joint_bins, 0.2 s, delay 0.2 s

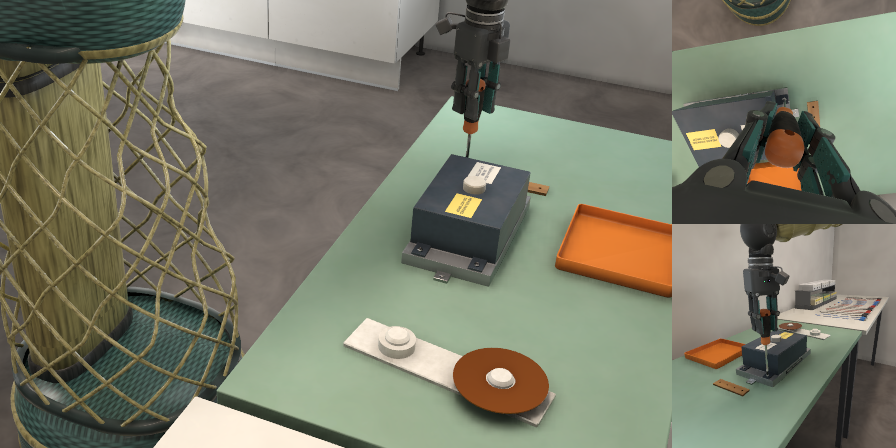R joints 91 17 74 92 -89 -75 100, 738 94 1009, 0 0 -100, 43 90 0, 31. Torso joints 816. Camera 1088 -1362 1701, -32 78 -54, 92 40 3

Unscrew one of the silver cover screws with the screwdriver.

132 127 123 128 130 131 50 48 128
